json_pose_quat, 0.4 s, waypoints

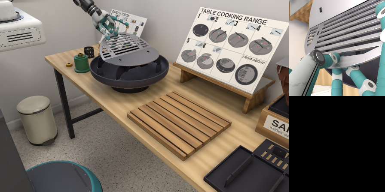R 583 115 227, 39 -62 -68, -14 69 -71, 1, tips 0 -5 144, 89 -29 145, 6 9 148, -5 9 147, -89 -29 145. Base. Camera -46 -898 568, 54 65 -53, 77 -63 1
{"arm": {"position": [0.583, 0.115, 0.227], "rotation": [0.161, -0.141, 0.905, -0.367], "gripper": 0.001, "thumb": [0.000, -0.005, 0.144], "index": [0.089, -0.029, 0.145], "middle": [0.006, 0.009, 0.148], "ring": [-0.005, 0.009, 0.147], "little": [-0.089, -0.029, 0.145]}, "base": [0.000, 0.000, 0.000]}

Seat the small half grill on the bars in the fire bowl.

{"arm": {"position": [0.582, 0.129, 0.195], "rotation": [0.140, -0.162, 0.864, -0.455], "gripper": 0.018, "thumb": [0.001, 0.017, 0.129], "middle": [-0.011, -0.012, 0.129], "ring": [0.012, -0.014, 0.127]}}
